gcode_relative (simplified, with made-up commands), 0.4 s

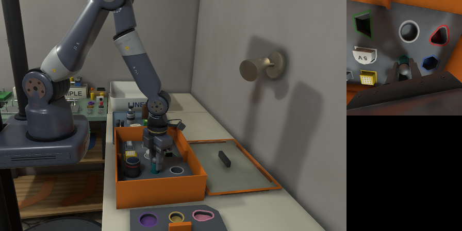R 409 -128 60, 0 0 -100, 42 -91 0, 29. Base. Camera 269 -869 533, 23 90 -36, 97 -22 7

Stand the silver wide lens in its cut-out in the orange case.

G91 G1 X-0.3 Y-1.0 Z7.9 A0.0 B0.0 C0.0 S35.9
